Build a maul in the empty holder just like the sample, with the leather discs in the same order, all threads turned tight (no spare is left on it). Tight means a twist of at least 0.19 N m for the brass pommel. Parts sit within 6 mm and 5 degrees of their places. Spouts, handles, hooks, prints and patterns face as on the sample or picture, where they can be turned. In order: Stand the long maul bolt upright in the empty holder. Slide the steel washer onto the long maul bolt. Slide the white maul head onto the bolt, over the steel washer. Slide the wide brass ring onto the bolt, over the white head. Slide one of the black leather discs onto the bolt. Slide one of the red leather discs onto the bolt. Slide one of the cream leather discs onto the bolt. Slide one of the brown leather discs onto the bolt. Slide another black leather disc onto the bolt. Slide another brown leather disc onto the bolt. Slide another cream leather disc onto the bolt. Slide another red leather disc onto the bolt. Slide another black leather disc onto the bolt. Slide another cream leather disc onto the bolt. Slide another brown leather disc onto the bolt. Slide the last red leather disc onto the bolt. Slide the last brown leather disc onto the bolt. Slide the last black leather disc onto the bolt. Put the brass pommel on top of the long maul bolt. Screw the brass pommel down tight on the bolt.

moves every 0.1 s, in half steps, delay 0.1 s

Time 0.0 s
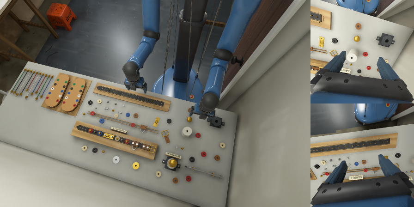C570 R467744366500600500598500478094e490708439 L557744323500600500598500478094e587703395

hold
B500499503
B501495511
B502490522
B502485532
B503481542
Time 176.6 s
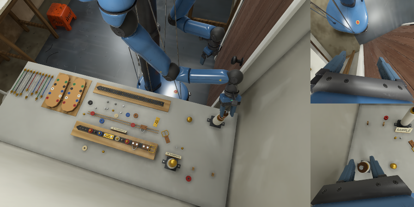C570 R593740319503582443400500496045e517710375 L582755425500600500581500559094e528718480

R470518401500500500500
R461518405
R454520409
R447522412
R440522418
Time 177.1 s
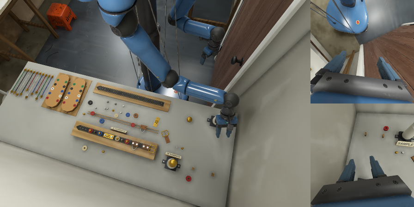C570 R584745292502582443400500496045e514709363 L582755425500600500581500559094e528718480

R435522420
R433522421
R434524423
R434524423
R436524422
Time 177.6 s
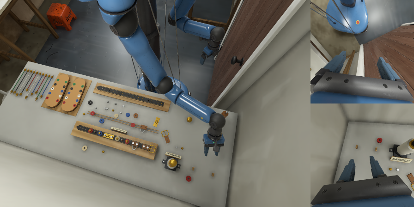C570 R567751269502582443400500496045e506710355 L582755425500600500581500559094e528718480

R438526421
R439526420
R439526420
R446524424
R453522434
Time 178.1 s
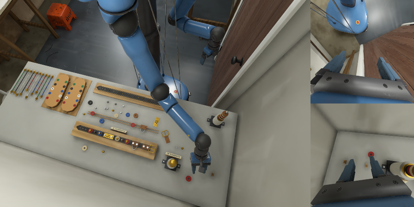C570 R550759247502582443400500496045e501706344 L582755425500600500581500559094e528718480

R467514454
R481508474
R492502488
hold
hold
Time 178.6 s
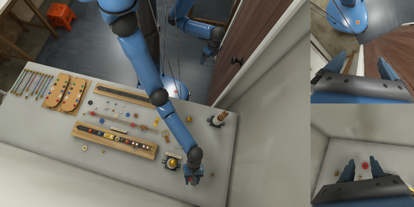C570 R542763235502582443400500496045e500701336 L582755425500600500581500559094e528718480

hold
R500502500
R500510500e500508500 L500508500e501510502
R500524500e500526500 L500524500e501524502
R500538500e500538500 L500540500e501538502
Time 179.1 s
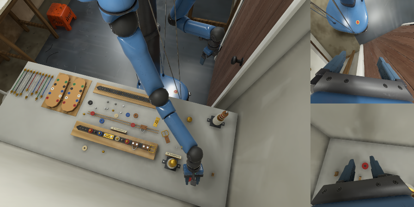C570 R542764235502582443400500496045e500701336 L582756425500600500581500559094e528718480

R500548500e502540499 L500550500e499542503
R500550500e502540499 L500550500e499540503
R500542500e500540500 L500542500e499540503
R500538500e500540500 L498538501e500540500
R500538500e500540500 L498538501e500540500
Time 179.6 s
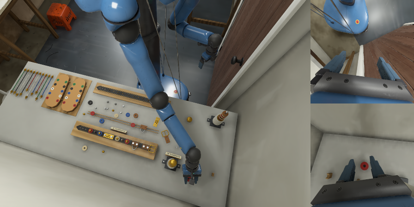C570 R542775235502582443400500496045e500712335 L582768425500600500581500559094e527729480

R500532500e501542502 L501532502e502542499
R500518500e499534503 L501518502e503534496
hold
hold
L500500500
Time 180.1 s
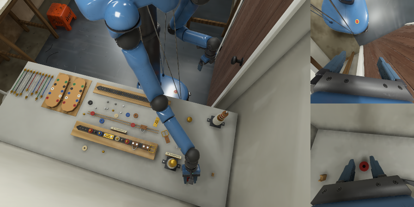C570 R543783235502582443400500496045e500721336 L582775425500600500581500559094e528738480

hold
hold
hold
hold
R498500501498500501500
hold
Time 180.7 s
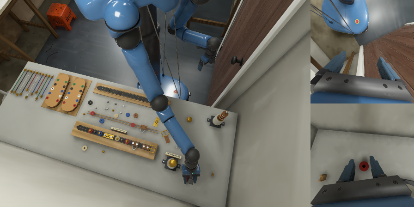C570 R542783235502582443400500496045e500721336 L582775425500600500581500559094e528738480

R501500502
hold
hold
R500502500
R500510500
R499520503
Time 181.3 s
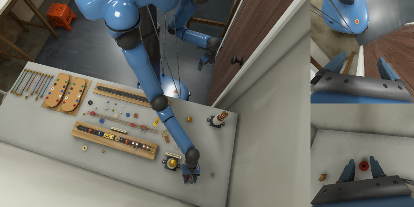C570 R542783235502582442400500496045e500721336 L582775425500600500581500559094e528738480

R500526504502500499500
R499524503
R500516500
hold
hold
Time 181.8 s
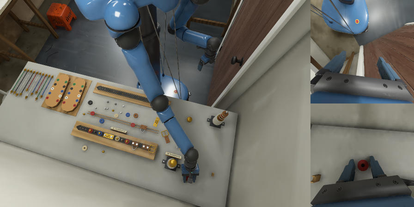C570 R542789236502582443400500496045e501720335 L582775425500600500581500559094e528738480

R500500500500500500478
hold
hold
hold
hold
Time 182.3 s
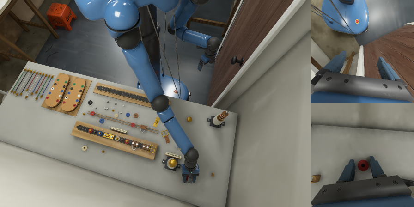C570 R542789236502582443400500496038e501719335 L582775425500600500581500559094e528738480

hold
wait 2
R500496500 L500496500
R500488500e502486499 L500488500e501488502
R500474500e502470499 L500474500e501472502
R500462500e502460499 L498462501e501460502
